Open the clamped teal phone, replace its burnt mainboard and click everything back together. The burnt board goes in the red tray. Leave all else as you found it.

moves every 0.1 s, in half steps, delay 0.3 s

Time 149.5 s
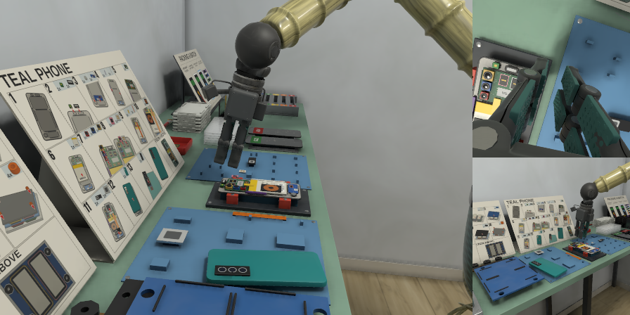C519 R500566446479598502513501599019e596462513

R506528529
R503518510
R500508502
hold
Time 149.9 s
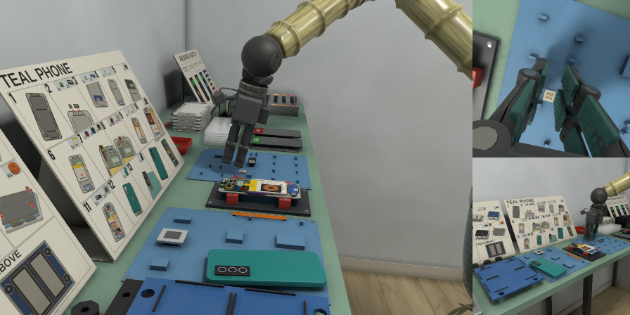C519 R503573462479598502513501599019e602465526

hold
hold
R500504498
R500510498
R500512500
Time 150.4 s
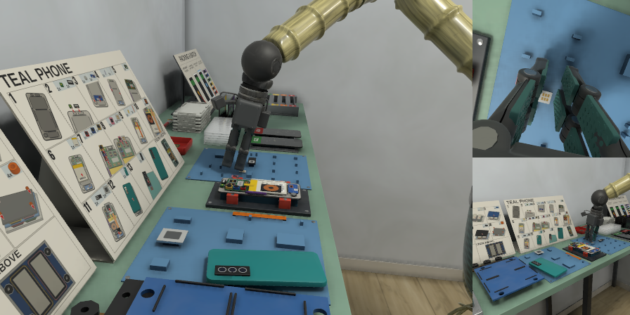C519 R503575463479598502513501599019e602466526

R500508500
R500504500
hold
R500502500
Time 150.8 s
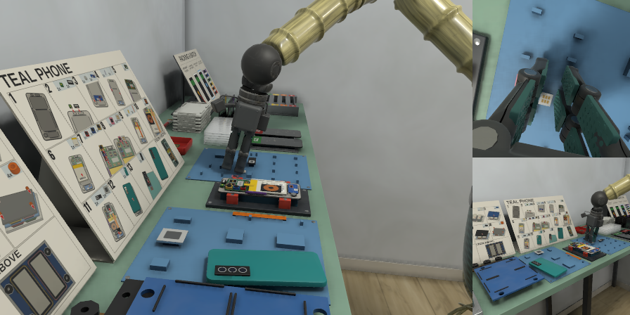C519 R503576463479598502513500599019e601466526

R500502500500498500489
hold
hold
hold
hold
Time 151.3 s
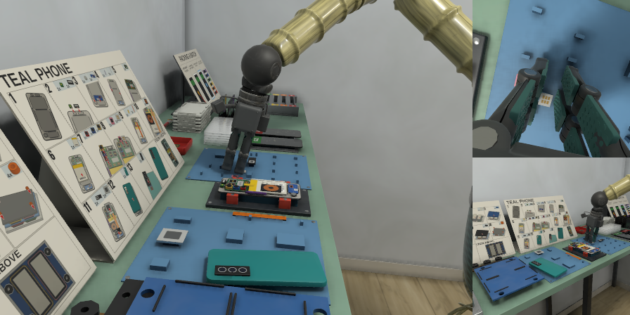C519 R503577462479598502512501599015e601467526

hold
R500496500
R500488498
R499476490
R496468478e501490490
R490464451e488488473
R484464424e476486452
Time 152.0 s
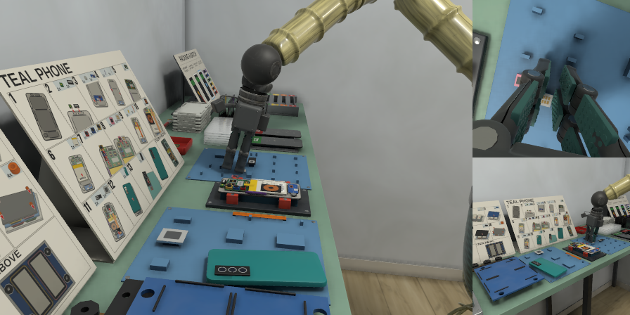C519 R503576462479598502512501599014e601466526

R480470404e467486435
R481478398e464492431
R483496416e467498441
R489508441e474504458
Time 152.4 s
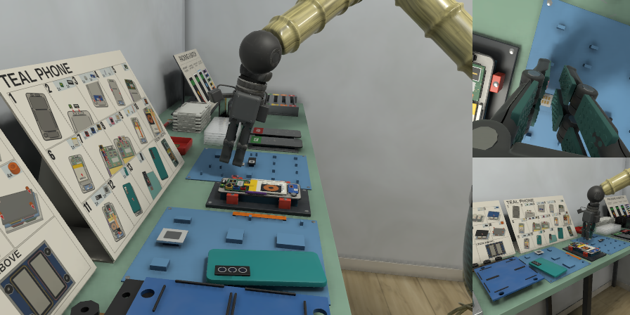C519 R501568453479598502512500599014e599464520

R495512469e484506479
R499510490e493504493
R500504498e498502500
hold
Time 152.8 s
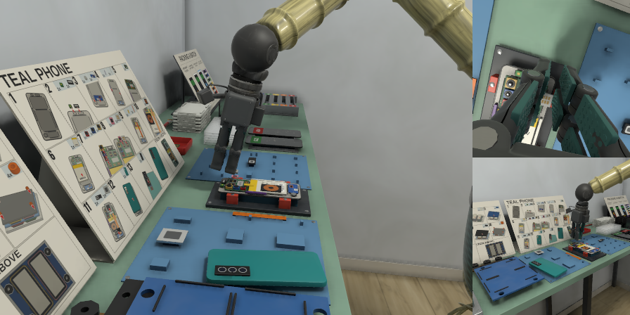C519 R498567435479598502512500599014e592463507

R500500500
hold
R500500500500502500500
R500504500
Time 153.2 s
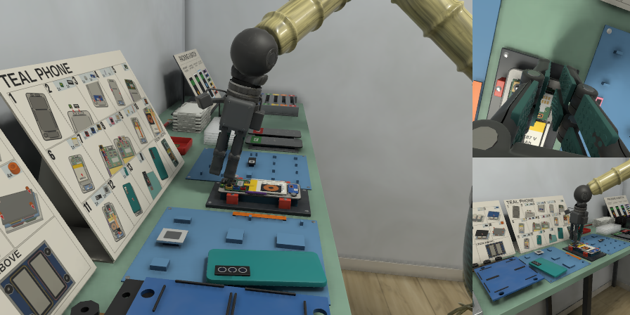C519 R498568433479598502512500599014e591463506

R500508500
R500510500
R500508500
R500506500
R500508500
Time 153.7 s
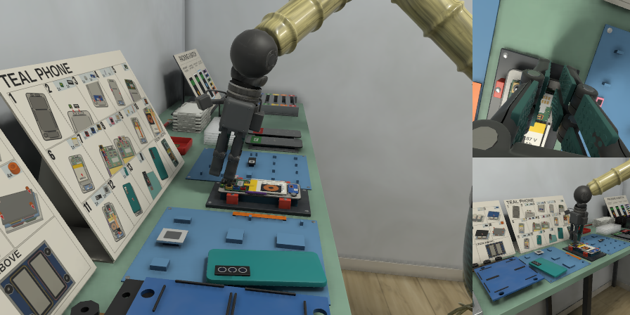C519 R497569433479598502513500599014e591463505

R500510500
R500514500
R500518500
R500518500
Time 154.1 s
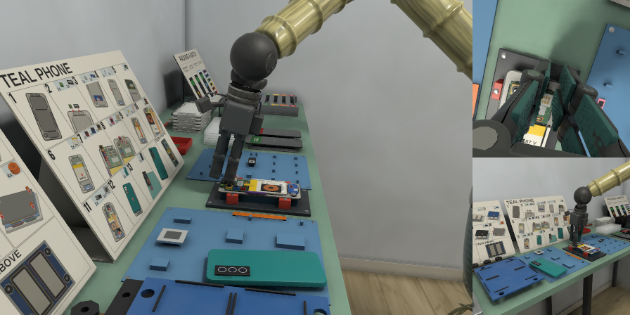C519 R497570433479598502513501599014e590464505

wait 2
R500512500
R500506500
R500504500
R500502500e498504504
hold
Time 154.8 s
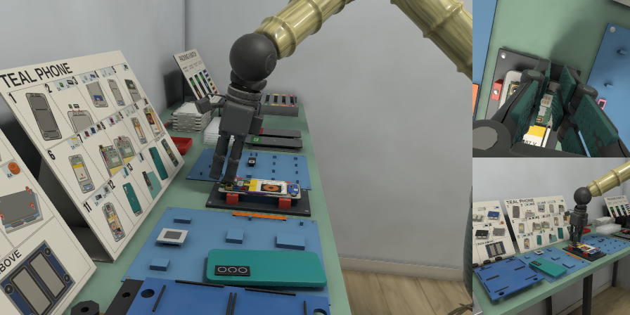C519 R497570433480598502513501599014e590464505

hold
R500502500500500500510
R500502500500500500506
hold
